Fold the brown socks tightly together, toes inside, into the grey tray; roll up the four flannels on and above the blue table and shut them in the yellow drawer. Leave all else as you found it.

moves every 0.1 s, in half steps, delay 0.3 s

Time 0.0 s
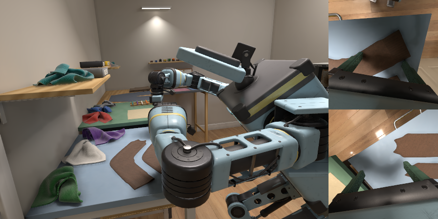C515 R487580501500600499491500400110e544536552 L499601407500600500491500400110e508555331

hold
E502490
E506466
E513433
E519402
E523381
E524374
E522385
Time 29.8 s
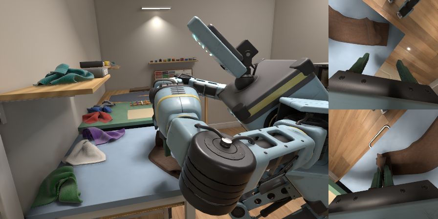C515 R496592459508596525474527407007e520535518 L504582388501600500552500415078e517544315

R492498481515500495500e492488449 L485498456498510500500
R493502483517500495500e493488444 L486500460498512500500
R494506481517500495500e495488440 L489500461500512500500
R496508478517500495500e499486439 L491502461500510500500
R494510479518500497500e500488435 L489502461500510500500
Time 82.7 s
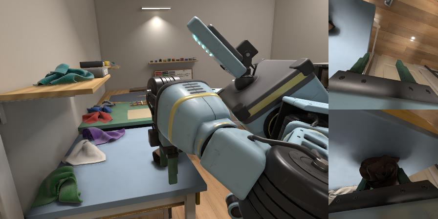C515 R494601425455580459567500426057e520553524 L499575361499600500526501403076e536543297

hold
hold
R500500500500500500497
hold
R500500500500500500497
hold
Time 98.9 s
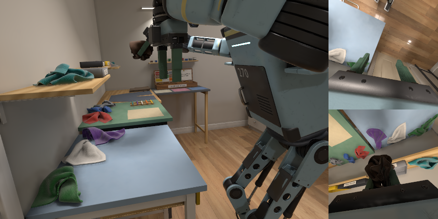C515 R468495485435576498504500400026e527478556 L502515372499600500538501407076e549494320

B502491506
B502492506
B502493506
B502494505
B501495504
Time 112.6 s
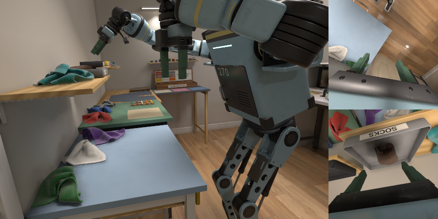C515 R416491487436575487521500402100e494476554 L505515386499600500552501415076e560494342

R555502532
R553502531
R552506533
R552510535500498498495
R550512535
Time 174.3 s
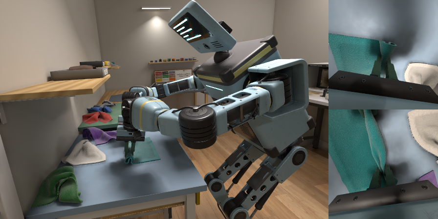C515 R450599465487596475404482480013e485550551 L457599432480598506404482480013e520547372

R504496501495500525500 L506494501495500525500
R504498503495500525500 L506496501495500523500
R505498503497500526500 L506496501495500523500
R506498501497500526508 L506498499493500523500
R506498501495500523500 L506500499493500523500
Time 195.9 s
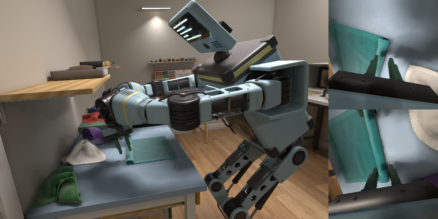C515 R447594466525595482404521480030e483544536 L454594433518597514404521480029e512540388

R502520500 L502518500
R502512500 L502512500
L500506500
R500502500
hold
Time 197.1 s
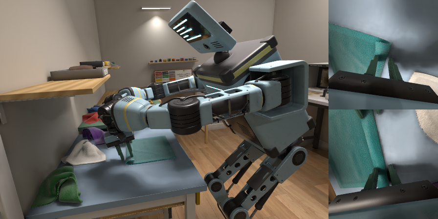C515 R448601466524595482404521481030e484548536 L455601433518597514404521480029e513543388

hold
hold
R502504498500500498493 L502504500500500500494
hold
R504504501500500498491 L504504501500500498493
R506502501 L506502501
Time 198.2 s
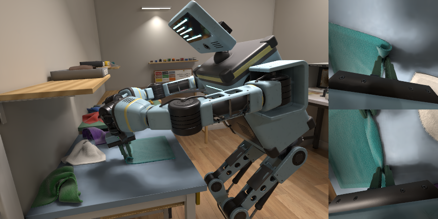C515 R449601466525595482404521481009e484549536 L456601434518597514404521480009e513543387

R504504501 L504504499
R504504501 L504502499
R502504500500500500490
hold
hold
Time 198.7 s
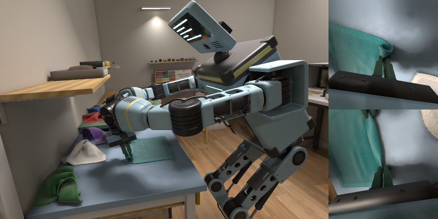C515 R450601466525595482404521481005e484549538 L457601434518597515404521480007e513543386

L500504500
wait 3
R500500500499500504500 L500500498499500504500
R500496500498498510500 L502496498498500510500
R498492500496498518500 L502490500496502518500
R498488500496500522500 L500486500496502522500
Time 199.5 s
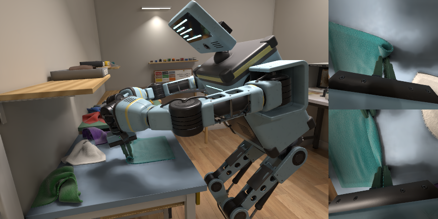C515 R451601466524595482404521481004e484549538 L457601434518597515404520480007e513543386

R500486500493500523500 L500486500495500523500
R502488502493500523500 L502488500495500523500
R504490503495500523500 L504490501495500523500
R504492501495500525500 L504490501495500523500
R504492499495500525500 L504492501495500523500
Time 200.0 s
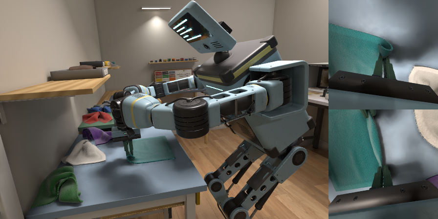C515 R451598466505597478402500480004e484548547 L458598434498599510402500480007e517542377

R506492501495500523500 L506492499495500523500e514486474
R506494501495500523500 L506494501495500523500e513490478
R506498501495500523500 L506496501495500523500
R508500502495500523500 L508500502495500523500
R508500502495500525500 L508500502495500523500
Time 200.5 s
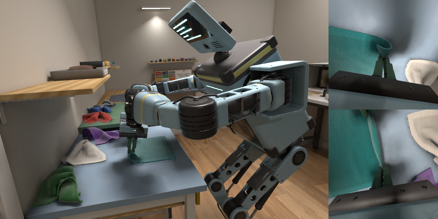C515 R452596467485595474404480480004e485548554 L459595434478597506404479480007e520540371

R508500502495500525500 L508502502495500523500
R508500502495500523500 L510502502495500523500
R508500502497500524500 L510502502495500523500
R509502504497500524500 L510502500493500523500
R512504502495500523500 L510502502493500523500
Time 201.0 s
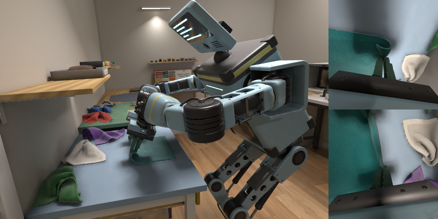C515 R454596467464588469411457482004e487549560 L461596434456590502411457482007e523540367

R512504502495500525500 L512504502495500523500e505508495
R512506502495500525500 L512508502495500523500e505510495
R512508502495500523500 L512508502495500523500
R510508502496500518500 L512508502496500520500
R508506502497500514500 L508506502497500514500
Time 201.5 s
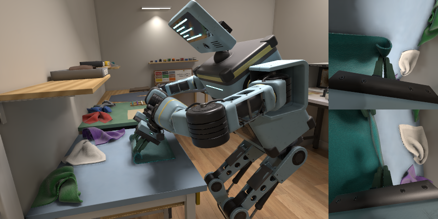C515 R457596468444575465425436484004e490554565 L464597435436577497425436485006e525543364

R504504501498500508500 L504504499
L502502500500500502500
hold
hold
R506500501500500502500 L504500501
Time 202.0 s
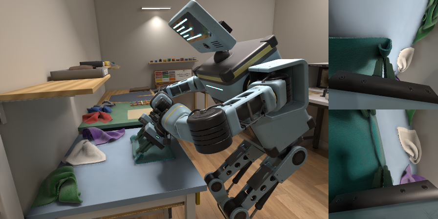C515 R459598468436568463432428486004e492557566 L466598435428569496432428486006e526547364

R512502502500500502510 L510500502500498500503
R510500502500500500505 L508500502
R504498501500500500510 L502498502500500500508
R500496500 L500496502
R502494500500500500504 L504492501500500500503
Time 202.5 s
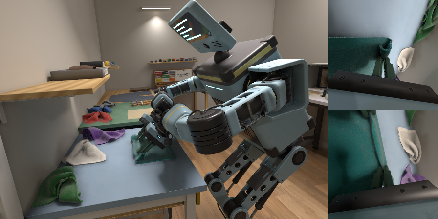C515 R461598468436568463432428486013e492558566 L468598436428569495432428485010e526547364

R512486502 L514488503500500498500
R522482504500500498503 L522484504501500496503
R523480505502500492500 L522480504502500492500
R518478504503500486505 L518478504502500488505
R508476502504500478500e487466495 L508476500504500478500
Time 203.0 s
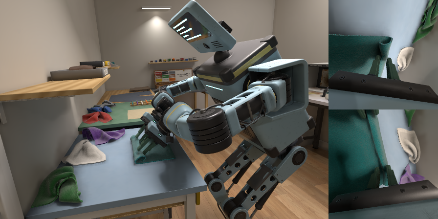C515 R463596469436568463432428486022e492557566 L469596436429570496431429485022e526546364

R500476500506500471504 L500476498506500471505e496464497
R494476499507500467500 L494474499507500467500
R492478498507500467504 L492476500507500467503
R494486499507500467500 L492486500507500467500
R494492499507500467500 L492492498507500467500
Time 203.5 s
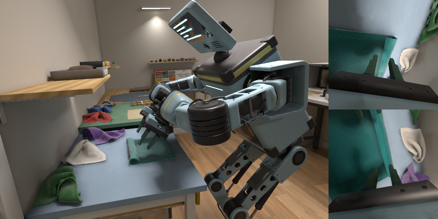C515 R465589470450580466420443483031e490551566 L472589436443582498419443483032e525540363

R492498498507500467500 L492500498507500467500
R490502498507500467500 L490502498507500467500
R488502498507500467500 L490504498507500467500
R488504498507500467500 L488504498507500469500
R486504497507500467500 L486504497507500469500
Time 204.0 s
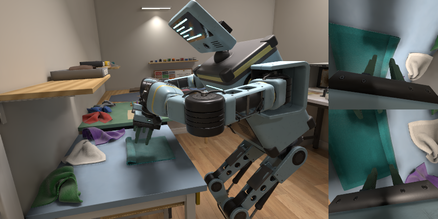C515 R463587469478594472406472480035e487545561 L470587436471596504406473480035e523536366

R486506497507500467500 L486506497507500467500
R484506497507500469500 L484508497507500467500
R482508496507500469500 L482508496507500469500
R480510496507500467500 L480508496507500469500
R480510496507500469500 L480512496507500469500
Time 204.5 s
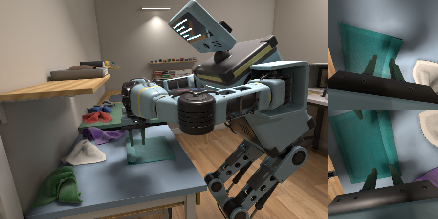C515 R459588468511597479402507479035e484544550 L466588435505599511402508479035e518538375

R484508497505500475500 L484512497505500475500
R488508498506500483500 L489508496504500482500
L495504497502500490500
R498502500500500498500 L498502500
hold
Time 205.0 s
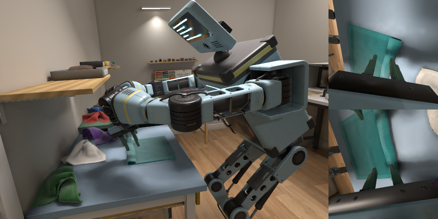C515 R455590467535592484407532480035e483545538 L462590435529594517407532481035e513540386

hold
R494502499500502502500 L495500497499498504500
R486504499499502504497 L489502496499498506497
R480506498498500508500 L484506497498500508500
R476508497500500510500 L480510496498500508500e497492504
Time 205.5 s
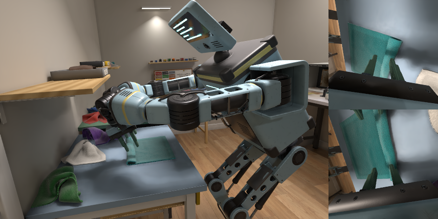C515 R454591467537592485408534481035e483545535 L461591434531594517408534480035e512540389

R477512495500500512497 L479514494498500510497
R477516495498500512494 L481514494498500512494
R482520496498500512500 L486518497497500514500
R490524498498500510500 L490524498498500512500
R496524499499500506500 L496526499499500506500
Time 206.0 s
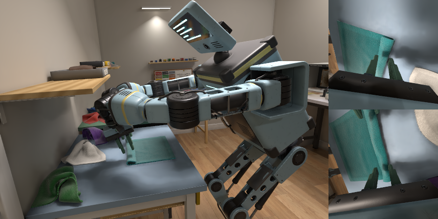C515 R448594466529594483405525480026e483545534 L456593433523596516405526480026e512539389

R500524500 L500526500
R502522500 L502520500
R502516500 L502514500
L502508500
hold
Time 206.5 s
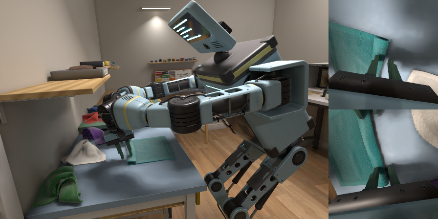C515 R447599466524595482404520480026e483547535 L455599433518597514404520479026e513542388

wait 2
R500502500 L500502500
R500504500
L502504500
R502504498 L502504500
L500504500
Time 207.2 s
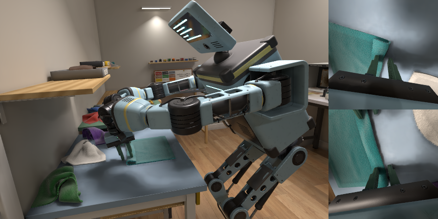C515 R447601466524595482404520480026e484548535 L455601433517597514404520479026e513543387

R502504498500500500495 L500504500500500500495
L502504500
R504504499500500498489 L504504501500500500495
R506504501 L504502501
R508504502498500500484 L504502501500500500494
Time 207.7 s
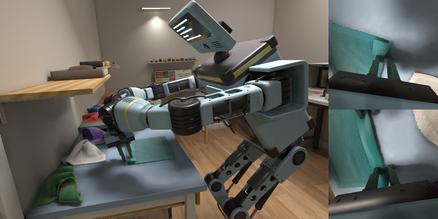C515 R447601466523596482404520480026e484548535 L455601433517597514404520479022e513543387

L504502501
R504500501500500500494 L504502501500500500495
R504504499 L504502501500500500495
R504506501 L504504501
R504504501 L504504501
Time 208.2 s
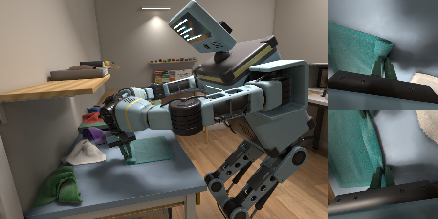C515 R448601466523595482404520480006e484549536 L456601433517597514404520480006e513543386

R504504501 L504502501
R504504501500500498490 L504502501500500498490
hold
R500504500500500500500 L500504500500500500500
hold
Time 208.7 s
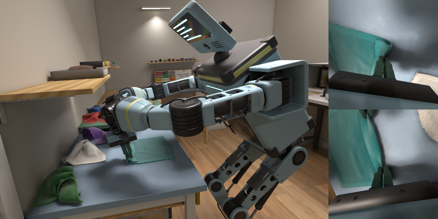C515 R449601466524595482404520480004e484549537 L457601433517597514404520479004e514543385

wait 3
R502502500499500506500 L498500500499500506500
R504498501498500512500 L498496500498500512500
R505494503496498518500 L500490500496500518500
R505490503496498522500 L500484498495502523500
R506488501495500525500 L502482500497502526500
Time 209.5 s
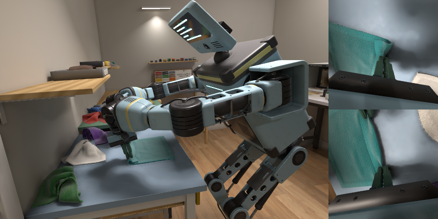C515 R449600466522596482404518480004e484548538 L457601433516598514404519479004e514543385

R508486502495500525500 L504484501497500526500
R508484502494500527500 L506486501495500525500
R506486501495500525500 L508486502495500525500
R508488502495500525500 L508488502495500525500
R508490502495500525500 L510492502495500525500e513488476
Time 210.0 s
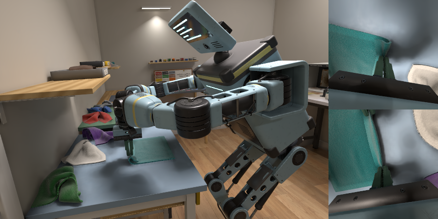C515 R451597467500597477402495479004e485548550 L458597433493599510402495479004e518541374

R510494502494500527500 L512494502494500527500
R514498503494500527500 L514498503494500527500
R516502503495500525500 L516500503495500525500
R518500504495500525500 L518500502493500525500
R520500504495500525500 L518500504495500525500
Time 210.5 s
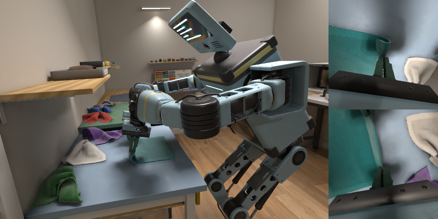C515 R453594467479594473406473480004e486547557 L460594434471596505406472480004e521539368

R517500506495500525500 L520500504495500525500
R518502504495500525500 L520502504495500523500
R520504504495500523500 L518504504495500523500
R518508504496500522500 L518508504496500522500
R518512504496500520500 L518512504496498520500
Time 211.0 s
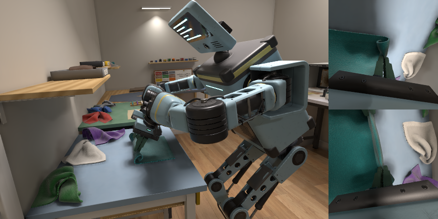C515 R458594468457584468415450482004e489550563 L465594435449586500415450483004e524540364

R516516503496500518500 L516516503496498518500e502516500
R514516503496500518500 L514516503494500517500e500512502
R512512502497500514500 L512514502495500513500
R510508502498500510500 L510510502498500510500
R504506501
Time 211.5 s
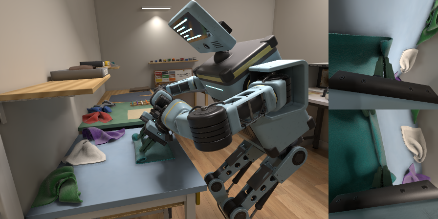C515 R463597469442573465426434485004e491556566 L470597436433574497427434484004e526545364

hold
hold
hold
hold
R502500500502500502500 L502500500
R504498501502500502510 L506500501500500500510
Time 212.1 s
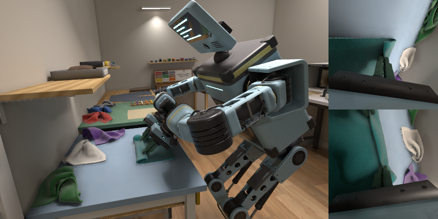C515 R465599470436568463432428486004e493559567 L472599436428569496432428486004e526547364

R504498501500500500505 L506500501500500500505
R502498500500500500503 L502498500
R502498500 L502498500
R506496499 L504496501500500500504
R516496503 L516496503
R525496505500500498503e500496502 L525496505500500500503
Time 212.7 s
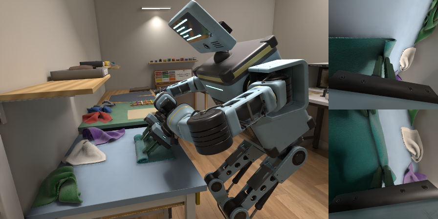C515 R466599470436568464432428486012e493559567 L473599437428569496432428486008e526547364

R523494505501500494500e496488501 L523492505501500494500
R520488504502500488504e494484499 L520486504502500488503
R514480503503500484500 L512480502503500484500
R508472502504500482504 L508474502504500480504
R504474501504500478500 L506474501504500478500
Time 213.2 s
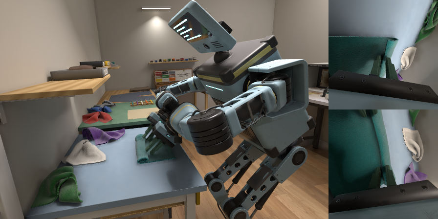C515 R470597471437569464431429485015e492558567 L477597438429570496431429485015e526547364

R502474500505500477503 L504474501505500477503
R498480500506500473500 L498480500506500473500
R494484499507500469500 L492484498507500469503
R486488497507500467500 L486488497507500469500
R482490496507500469505 L482490496506500471503
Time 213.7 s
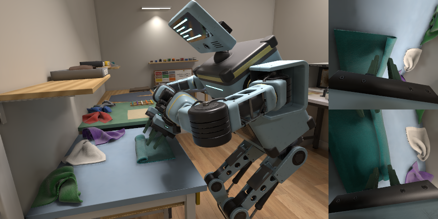C515 R473591471451580467419443483026e490551566 L480591438443582499419444483025e526541363

R478492496506500473500 L478492496506500473500e492484509
R477494495506500473500 L477494495506500473500
R477496495506500471500 L477496495506500471500
R478498496506500471500 L477498495506500471500
R477500495506500471500 L477500495506500471500
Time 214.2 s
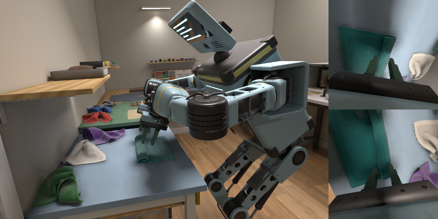C515 R469587470476593472407470480031e487546562 L476587437468595504407470480031e524537364

R477502495506500473503 L478502496506500473503
R477504495506502473500 L477506495506500473500
R477506495505502475500 L477508495506500473500
R478508496505500475500 L477508495505500475500
R478508496505500477500 L478508496505500477500
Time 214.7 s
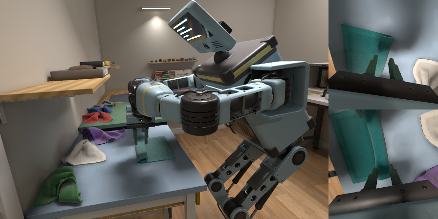C515 R462587469505598478402500479034e485545552 L469587436498599510402500479034e519537372

R482508496504500480500 L482508496504500482500
R488506498503500486500 L488506498502500488500
R494504499 L494504499501500494500
L498502500500500498500
hold
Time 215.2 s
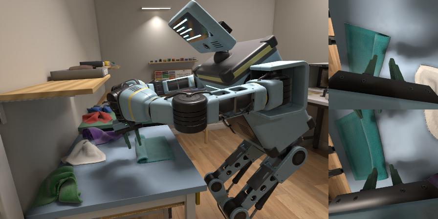C515 R457589468525595482404521480034e483545543 L464589435518597515404521480034e515539380

R500500500
hold
R504504501 L504504501
R508510502500500502497 L508510502500500502497
R512518502 L512516502499500504500
R512522502500500502500 L512522502499500504500
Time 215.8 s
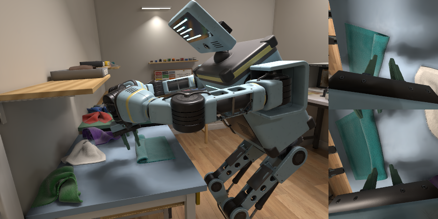C515 R456589468527595483405524480034e483545541 L463589434521597515405524480034e514539382

R510524502499500504500 L510524502499500504500e507504487
R508526502 L508526502
R505526503 L504526501
R504526503 L502528500
R502522500 L502522500
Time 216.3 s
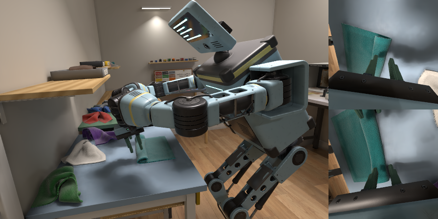C515 R458594468525595483404522480031e484548544 L465594435519597514404521480031e516541379

R500516500 L502514500
R500508500 L500508500
hold
hold
hold
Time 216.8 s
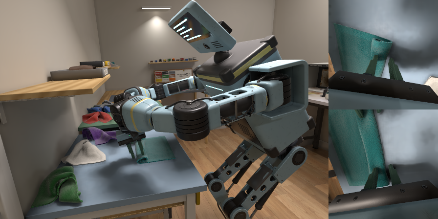C515 R459600469525595482404521480031e485551545 L466600435518597515404521480031e516544379

R500502500
hold
R500504500 L500502500
R500504498 L500504500
R500504498
hold
R502504498500500500493 L502502500500500500493
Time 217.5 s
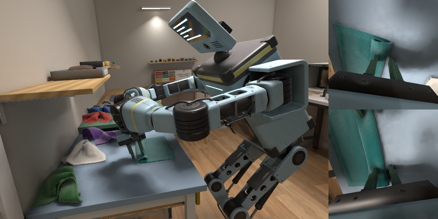C515 R459601468525595482404521480031e485551545 L466601435518597515404521480031e516544379

R504504499
R506502501500500500491 L504502501500500502491
R504502501 L504502501
R504502501500500500491 L504502501500500500491
R504502501500500500491 L504502501500500500491
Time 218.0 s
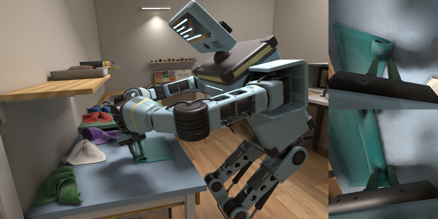C515 R460601468525595483404521480018e485551546 L467601435518597515404521480019e517544378

R504502501500500500497 L506502501500500500497
R504502501 L506504501
R504504501 L506504501
R504502501
R504502501 L504502499
